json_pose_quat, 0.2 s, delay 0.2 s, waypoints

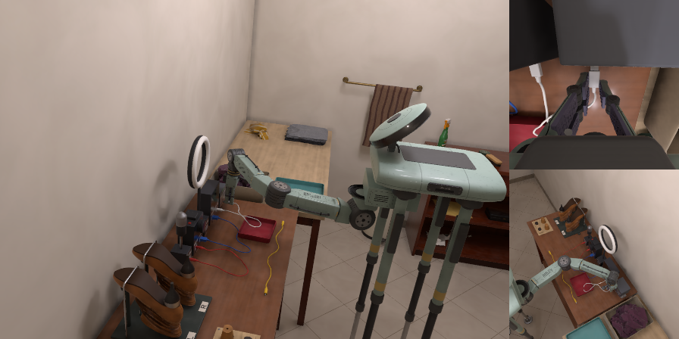R 834 -217 857, 8 0 -100, 0 -100 0, 16. Base. Camera 466 1672 1921, 12 -90 -42, -98 -17 8
{"arm": {"position": [0.834, -0.217, 0.857], "rotation": [0.002, 0.999, -0.001, 0.040], "gripper": 0.016}, "base": [0.000, 0.000, 0.000]}

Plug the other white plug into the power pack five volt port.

{"arm": {"position": [0.838, -0.216, 0.857], "rotation": [0.002, 0.999, 0.001, 0.040], "gripper": 0.000}}
